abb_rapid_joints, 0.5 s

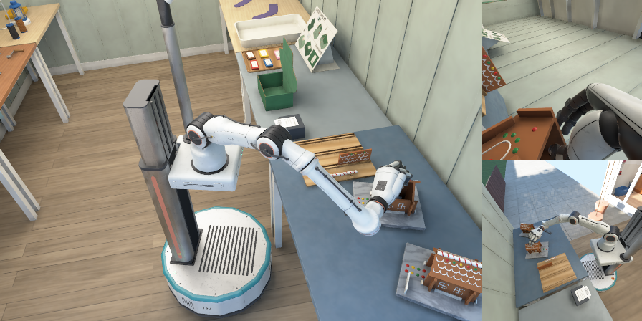R joints 29 69 53 -51 -108 66, 837 -107 150, 67 56 -50, 0 67 74, 27, tips 21 42 176, 34 91 178, 9 90 178, -14 57 89, -31 57 81. Torso joints 541. Base. Camera 441 -1157 1218, -15 72 -68, 99 13 -8
MoveAbsJ [29.4,69.2,53.1,-51.4,-108.5,65.7], vmax, fine, tool0;
g_MoveTo 27.0;
Set_thumb [20.9,42.3,176.4];
Set_index [34.1,90.7,178.3];
Set_middle [9.1,90.5,177.8];
Set_ring [-14.1,57.1,89.5];
Set_little [-30.8,56.6,81.1];
Set_torso [541.3];
Set_base [0.0,0.0,0.0];

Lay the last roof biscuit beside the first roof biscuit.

MoveAbsJ [30.5,63.2,54.8,-53.9,-109.4,68.0], vmax, fine, tool0;
g_MoveTo 37.8;
Set_thumb [20.8,36.7,176.3];
Set_index [33.2,95.5,178.3];
Set_middle [9.0,96.1,177.9];
Set_ring [-14.0,56.7,93.4];
Set_little [-30.1,55.8,83.4];
Set_base [0.1,0.0,0.0];
